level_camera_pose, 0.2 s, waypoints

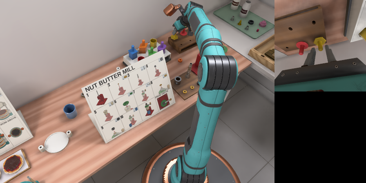R 245 902 1151, -23 90 38, -85 0 -52, 33. Base. Camera 1006, 0 80 60, 100 0 0
R561725538477590538415500448033 B500500500

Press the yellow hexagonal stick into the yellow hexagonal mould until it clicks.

R560730540477590538415500448033
